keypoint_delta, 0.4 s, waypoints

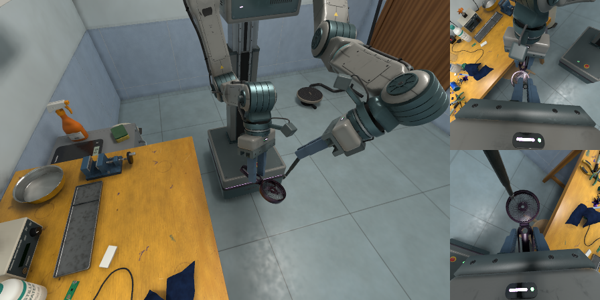R 74 476 332, 2 90 -44, -63 -33 -70, 34. L 169 366 317, -62 77 14, 56 31 77, 8. Camera 625, -2 75 67, 100 3 0

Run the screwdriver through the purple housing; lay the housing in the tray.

R352512475508496494504508513 L480551510467466509479474510
